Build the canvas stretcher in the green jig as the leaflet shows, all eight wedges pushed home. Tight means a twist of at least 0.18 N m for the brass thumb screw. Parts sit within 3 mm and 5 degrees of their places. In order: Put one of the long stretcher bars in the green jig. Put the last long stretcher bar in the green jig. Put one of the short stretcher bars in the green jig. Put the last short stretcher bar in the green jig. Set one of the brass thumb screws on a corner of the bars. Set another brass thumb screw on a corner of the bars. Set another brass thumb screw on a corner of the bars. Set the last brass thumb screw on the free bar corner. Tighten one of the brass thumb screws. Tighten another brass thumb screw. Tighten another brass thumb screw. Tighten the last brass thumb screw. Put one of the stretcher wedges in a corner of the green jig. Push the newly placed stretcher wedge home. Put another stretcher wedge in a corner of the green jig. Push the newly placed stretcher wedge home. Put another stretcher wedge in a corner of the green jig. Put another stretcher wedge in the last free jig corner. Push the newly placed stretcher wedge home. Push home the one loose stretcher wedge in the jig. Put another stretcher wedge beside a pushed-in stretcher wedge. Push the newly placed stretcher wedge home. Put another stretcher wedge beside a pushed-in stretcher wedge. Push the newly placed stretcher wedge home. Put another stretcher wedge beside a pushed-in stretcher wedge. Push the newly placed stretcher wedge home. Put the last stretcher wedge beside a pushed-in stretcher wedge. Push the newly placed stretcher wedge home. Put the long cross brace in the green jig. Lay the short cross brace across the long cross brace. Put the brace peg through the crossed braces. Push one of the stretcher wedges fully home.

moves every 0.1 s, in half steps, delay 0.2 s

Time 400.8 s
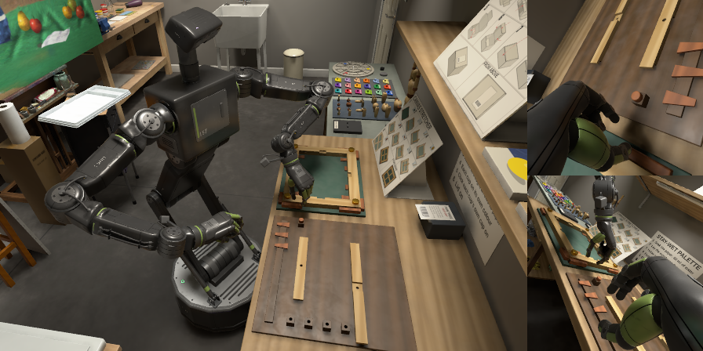C538 R467692431537586535564449557036t515522624i524572625m506572625r490540566l478539559e367645416 L523710485502600501444500583017t515476624i515430626m507457574r490460566l479461560e549642566

L471498427498560502500
L470500425500560500500
L473508432500552500500
L478518443498542502500
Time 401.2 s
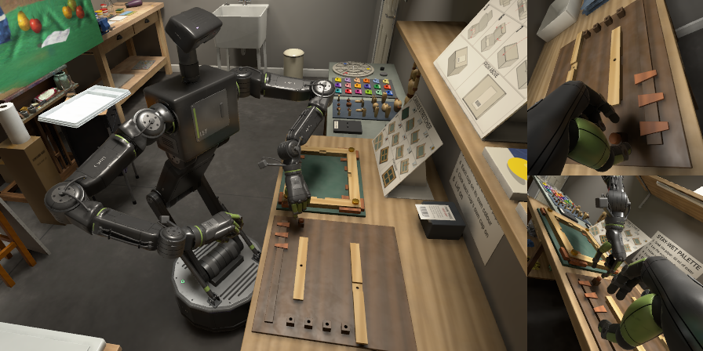C538 R467692431537586535564449557036t515522624i524572625m506572625r490540566l478539559e367645416 L517710468501600500486500599017t515476624i515430626m507457574r490460566l479461560e548636554

L486528465498526502500
L495530485498514500500
L498520500
hold
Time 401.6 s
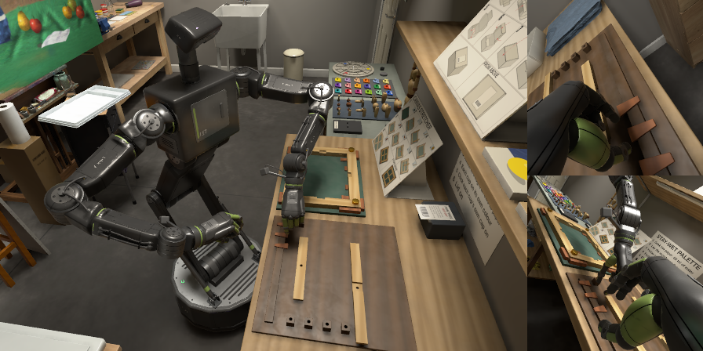C538 R467692431537586535564449557036t515522624i524572625m506572625r490540566l478539559e366645416 L513715457501600500513500599017t515476624i515430626m507457574r490460566l479461560e545636544

hold
hold
L481498515e500500500
L462498527
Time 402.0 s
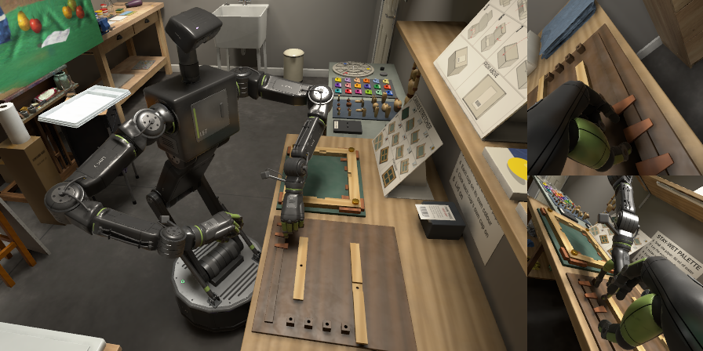C538 R467692432537586535564449557036t515522624i524572625m506572625r490540566l478539559e366645416 L513717457501600500515500599017t515476624i515430626m507457574r490460566l479461560e545637544

L453498534500498500500
L450500535
L460514529500498500500
L476524520
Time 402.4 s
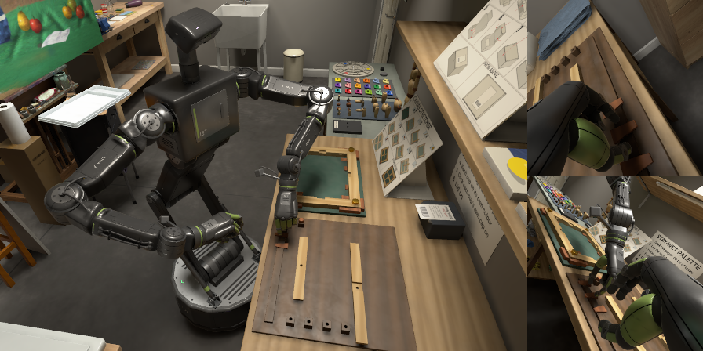C538 R467692431537586535564449557036t515522624i524572625m506572625r490540566l478539559e366645416 L505717462501600500514500599017t515476624i515430626m507457574r490460566l479461560e545640546

L490524510
L501516504
L508508502
L512502500
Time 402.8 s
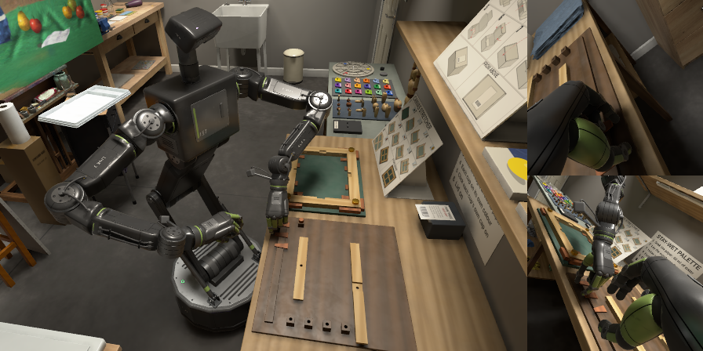C538 R467692431537586535564449557036t515522624i524572625m506572625r490540566l478539559e367645416 L501722465501600500513500599017t515476624i515430626m507457574r490460566l479461560e545645547

L510498500
L506498501
L502496502
L500494502
